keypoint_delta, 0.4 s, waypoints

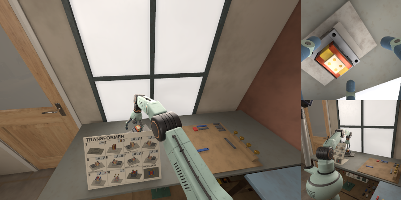R -128 620 570, -20 97 -14, -80 -9 59, 107, tips 0 -62 147, 53 30 146, -54 31 146. Base. Camera 734, 0 54 84, 100 0 0

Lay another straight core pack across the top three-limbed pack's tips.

R559479492503501498497500505t500499500i500500500m500500500 B500500500
